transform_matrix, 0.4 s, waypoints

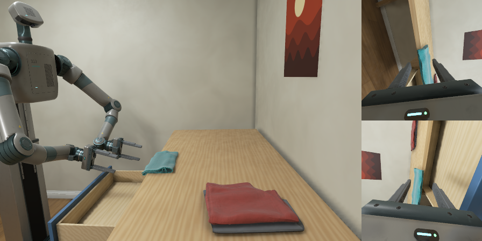R 513 -65 842, 97 1 -26, -26 0 -97, 74. L 572 170 824, 97 1 -24, 23 1 97, 73. Base. Camera 1037 -1160 1276, -14 97 -18, 99 13 -4
right matrix: 0.014 -0.259 0.966 0.513 -1.000 -0.003 0.013 -0.065 -0.001 -0.966 -0.259 0.842; gripper: 0.074
left matrix: -0.016 0.235 0.972 0.572 1.000 0.008 0.015 0.170 -0.004 0.972 -0.235 0.824; gripper: 0.073
base: 0.000 0.000 0.000

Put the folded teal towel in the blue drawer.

right matrix: 0.018 -0.165 0.986 0.626 -1.000 -0.002 0.018 -0.033 -0.001 -0.986 -0.165 0.814
left matrix: -0.017 0.166 0.986 0.621 1.000 0.005 0.016 0.153 -0.002 0.986 -0.166 0.812
